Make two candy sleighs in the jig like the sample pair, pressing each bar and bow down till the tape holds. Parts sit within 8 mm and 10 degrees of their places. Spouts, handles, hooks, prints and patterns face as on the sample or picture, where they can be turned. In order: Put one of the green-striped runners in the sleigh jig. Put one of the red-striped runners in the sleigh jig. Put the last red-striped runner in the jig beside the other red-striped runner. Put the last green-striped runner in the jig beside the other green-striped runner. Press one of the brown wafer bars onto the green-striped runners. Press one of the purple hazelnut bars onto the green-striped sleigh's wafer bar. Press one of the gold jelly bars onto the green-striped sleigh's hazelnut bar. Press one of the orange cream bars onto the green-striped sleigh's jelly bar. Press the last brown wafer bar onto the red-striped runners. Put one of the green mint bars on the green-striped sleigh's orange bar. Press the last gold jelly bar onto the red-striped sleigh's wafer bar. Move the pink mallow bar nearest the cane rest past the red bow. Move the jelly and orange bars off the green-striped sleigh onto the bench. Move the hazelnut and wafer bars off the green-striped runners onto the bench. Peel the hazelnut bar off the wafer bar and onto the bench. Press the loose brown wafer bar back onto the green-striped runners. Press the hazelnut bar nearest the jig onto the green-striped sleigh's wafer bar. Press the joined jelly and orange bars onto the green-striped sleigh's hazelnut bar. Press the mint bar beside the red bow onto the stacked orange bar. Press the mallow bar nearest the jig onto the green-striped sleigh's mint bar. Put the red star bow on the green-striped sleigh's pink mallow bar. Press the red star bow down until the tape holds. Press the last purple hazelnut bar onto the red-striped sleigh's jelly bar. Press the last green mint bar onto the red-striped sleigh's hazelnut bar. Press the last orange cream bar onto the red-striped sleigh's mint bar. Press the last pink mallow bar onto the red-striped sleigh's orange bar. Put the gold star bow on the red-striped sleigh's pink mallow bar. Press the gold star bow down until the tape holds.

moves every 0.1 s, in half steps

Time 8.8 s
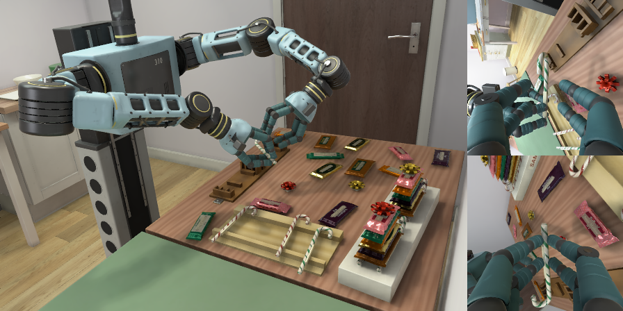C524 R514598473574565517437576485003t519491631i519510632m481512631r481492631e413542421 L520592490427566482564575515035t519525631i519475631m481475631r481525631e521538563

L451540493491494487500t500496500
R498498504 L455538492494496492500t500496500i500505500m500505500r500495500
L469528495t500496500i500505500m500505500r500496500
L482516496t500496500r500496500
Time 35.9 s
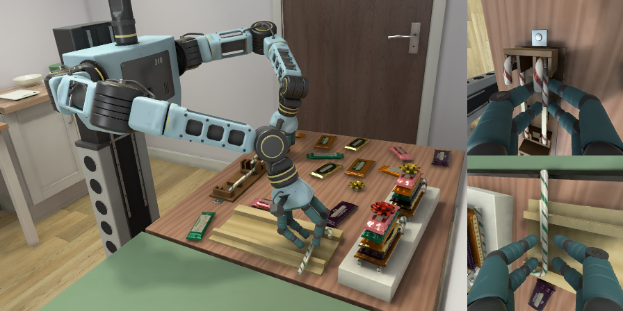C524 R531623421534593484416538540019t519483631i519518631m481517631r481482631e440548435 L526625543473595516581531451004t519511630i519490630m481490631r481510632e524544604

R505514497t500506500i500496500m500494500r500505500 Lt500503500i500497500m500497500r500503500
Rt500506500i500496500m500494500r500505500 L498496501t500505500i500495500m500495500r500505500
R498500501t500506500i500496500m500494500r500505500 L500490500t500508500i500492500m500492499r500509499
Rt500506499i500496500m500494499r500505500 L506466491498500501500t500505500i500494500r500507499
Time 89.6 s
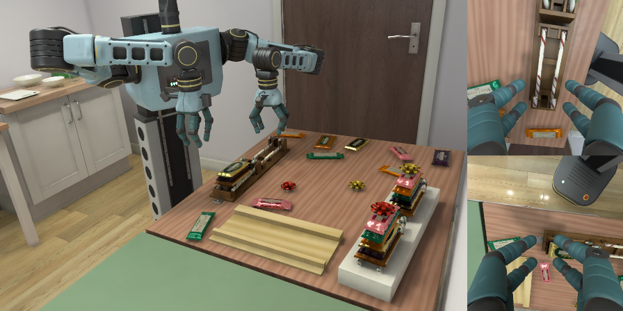C524 R470590491500600499541501591022t518481631i519519631m481519631r481480631e393526480 L523607545500600499409500542053t518534631i519465631m481465631r481534631e564567604

B497509504
B496515507
B492530514
L506500513 B487544520
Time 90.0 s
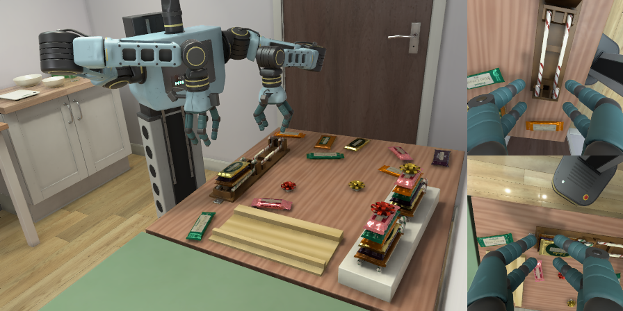C524 R477590496501600501539499592022t518481631i519519631m481519631r481480631e401526485 L528607552501600500408501540053t518534631i519465631m481465631r481534631e569567613

B484554525
B483558527
B484557526
B485550523
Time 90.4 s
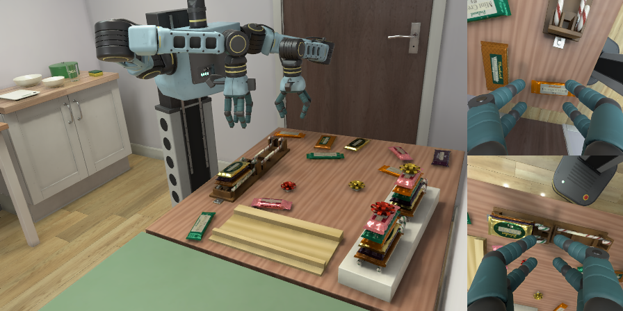C524 R501590521500600500531500595022t518481631i519519631m481519631r481480631e424526501 L548607581500600499405500533053t518534631i519465631m481465631r481534631e582567643

B488540518
B492527513
B497512506
hold
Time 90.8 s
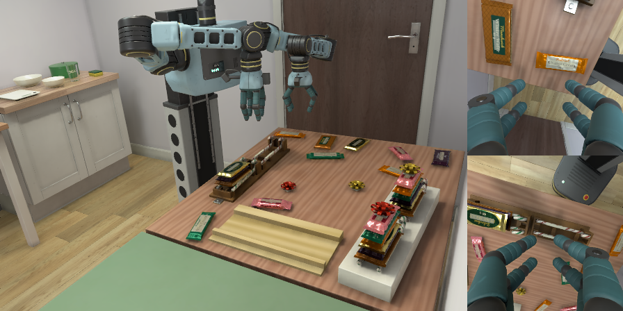C524 R510590531500600499528501596022t518481631i519519631m481519631r481480631e435526511 L554607592500600499404500530053t518534631i519465631m481465631r481534631e588567658

hold
hold
hold
hold
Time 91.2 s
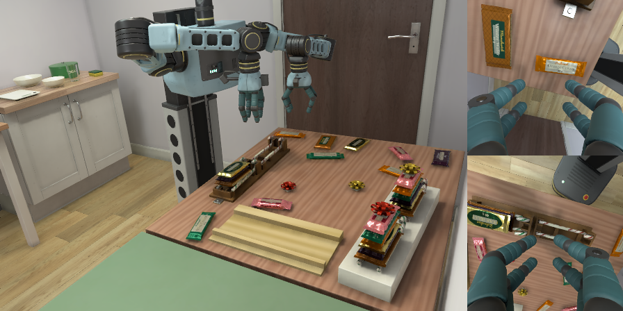C524 R509590530500600500528500596022t518481631i519519631m481519631r481480631e435526511 L553607591500600499404500530053t518534631i519465631m481465631r481534631e587567658

hold
hold
hold
hold
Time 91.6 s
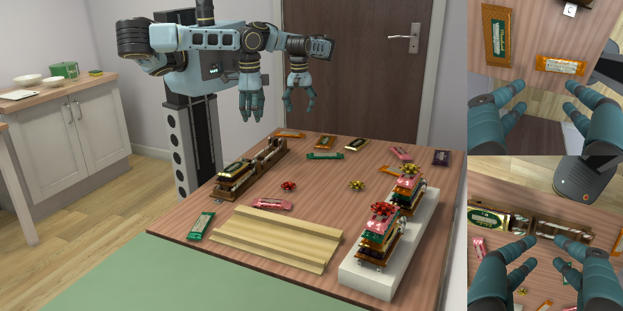C524 R509590530500600500528500596022t518481631i519519631m481519631r481480631e435526511 L553607591500600500404500530053t518534631i519465631m481465631r481534631e588567658

hold
R511508522500478500500t500495500i500505500m500506500r500495500 L526488506
R524518544500456500500t500487500i500513500m500513500r500488500 L557474511
R536530568500426500500i500512500r500488500 L596460518
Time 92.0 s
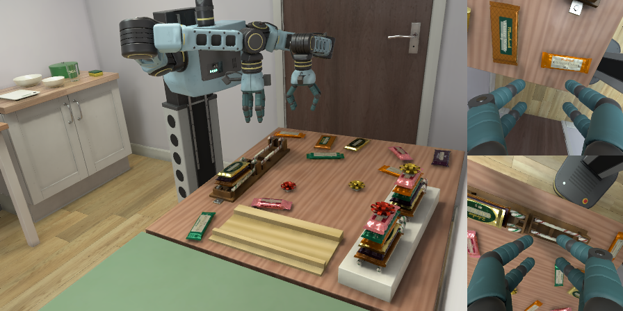C524 R511592534500600500514500599036t518473631i519526631m481526631r481474631e438526511 L559604592500600500404500530053t518534631i519465631m481465631r481534631e588566660

R544536582500406500500 L621450522
R546538585500392500500m500504500 L638444525
R545536584500388500500 L642440524
R541534579502386499500e579516518 L642442524
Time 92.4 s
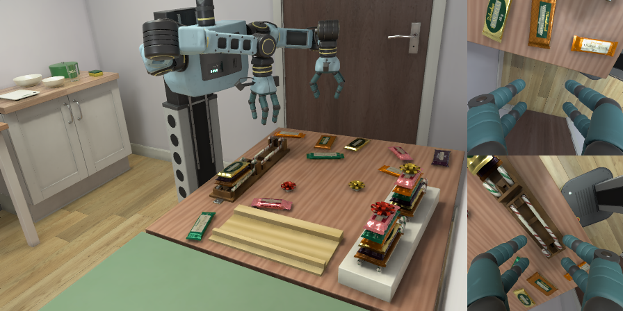C524 R519598548499600499455500589047t518468631i519532631m481531631r481468631e452528512 L582595595499600499404500530053t518534631i519465631m481465631r481534631e588560669

R539534575502386499500 L639448523
R538532574502384499500 L621464522
R538532571502384499500 L596482518
R537532569502384499500 L557494511
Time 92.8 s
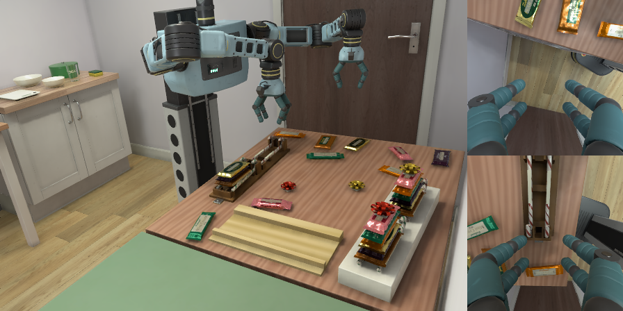C524 R526604560499600500409499542048t518468631i519532631m481531631r481468631e464532516 L602590598499600499404499530053t518534631i519465631m481465631r481534631e588557671

R537532569502386499500
R535534570500386497500 L506498501
R537534572500386497500
R537538572500384497500
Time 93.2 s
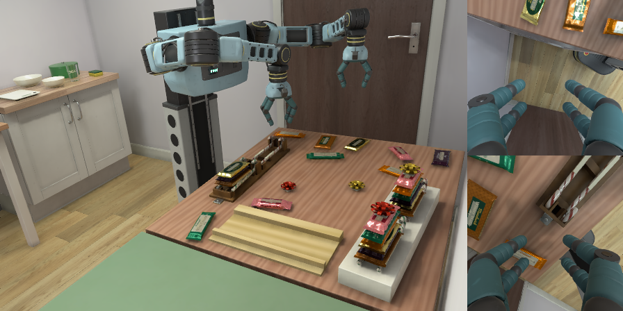C524 R533609572499600500403499477048t518468631i519532631m481531631r481468631e476537521 L604590599500600499405500530053t518534631i519465631m481465631r481534631e588557670

R539544573502384499500
R541552574502386499500e563536558
R539560573502390499500
R531560561500406497500
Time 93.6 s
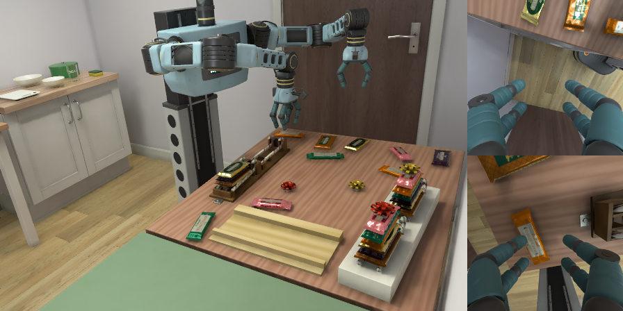C524 R540618584499600500437499422048t518468631i519532631m481531631r481468631e487543531 L604590599500600499404500530053t518534631i519465631m481465631r481534631e588557670

R522556545500426497500
R512538523500456497500
R504520509
hold
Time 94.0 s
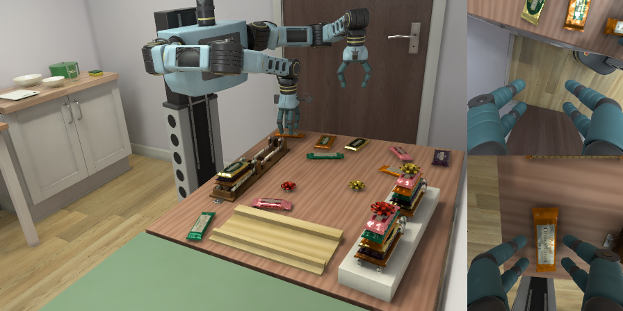C524 R543625588500600500459500409048t518468631i519532631m481531631r481468631e491548536 L604590599500600499404500530053t518534631i519465631m481465631r481534631e588557670

hold
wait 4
R496498498 L494498499
hold
hold
